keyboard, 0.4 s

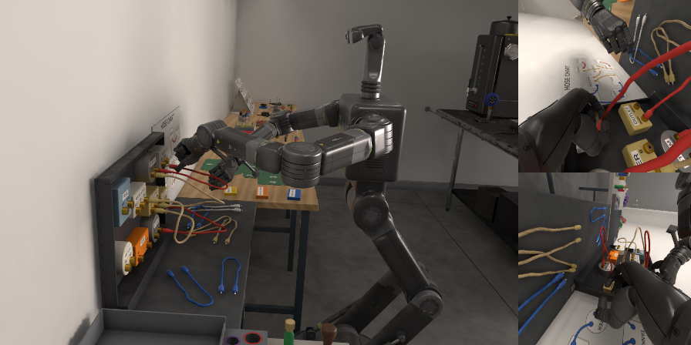R -159 547 1570, -82 56 -14, 17 -1 -99, 10, tips 18 29 106, 18 65 108, 6 43 74, -10 41 66, -21 39 59. L -242 434 1397, -72 70 3, -4 0 -100, 0, tips 18 -37 105, 19 -54 107, 6 -45 63, -10 -43 56, -22 -42 51. Base. Camera 1513, 1 29 96, 100 -4 0

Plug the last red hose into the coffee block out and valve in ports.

L> a4 r3 w2
